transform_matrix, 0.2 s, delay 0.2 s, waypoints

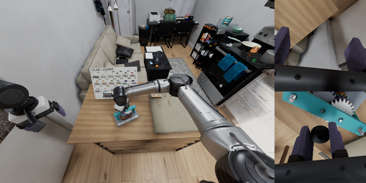R 528 -179 168, 0 0 -100, 42 -91 0, 29. L 585 137 375, 0 0 -100, 0 100 0, 94. Base. Head -40 50. Camera 219 -49 750, 49 -41 -77, -64 -77 0
right matrix: 0.907 0.421 0.000 0.528 0.421 -0.907 0.000 -0.179 0.000 0.000 -1.000 0.168; gripper: 0.029
left matrix: -1.000 -0.001 -0.001 0.585 -0.001 1.000 0.001 0.137 0.001 0.001 -1.000 0.375; gripper: 0.094
base: 0.000 0.000 0.000
head: -0.697 0.873

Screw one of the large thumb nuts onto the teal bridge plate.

right matrix: 0.872 0.489 0.000 0.542 0.489 -0.872 -0.001 -0.145 -0.001 0.000 -1.000 0.162; gripper: 0.000
left matrix: -1.000 -0.001 0.000 0.585 -0.001 1.000 0.000 0.137 0.000 0.000 -1.000 0.375
head: -0.696 0.872
